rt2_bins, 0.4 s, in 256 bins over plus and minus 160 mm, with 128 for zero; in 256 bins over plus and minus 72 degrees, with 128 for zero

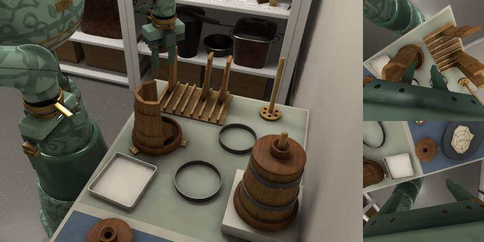R 300 -292 253, -1 0 -100, 0 -100 0, 110. L 336 137 213, -3 -3 -100, 63 78 -4, 38. Base. Camera 713 -643 796, -28 67 -69, 93 38 0

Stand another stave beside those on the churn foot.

0 128 128 128 128 128 128 0 115 195 123 128 128 76 166 128 128 128
